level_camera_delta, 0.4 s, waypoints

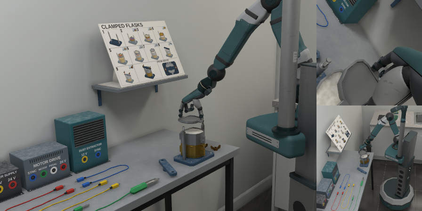R 127 435 1543, 2 100 6, -89 -1 45, 59, tips 16 -4 125, 16 96 126, 6 45 63. Base. Camera 615, -1 23 97, 100 4 0

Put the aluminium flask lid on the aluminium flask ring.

R510530480500497500485t502544498i502457497m500500501 B500500500
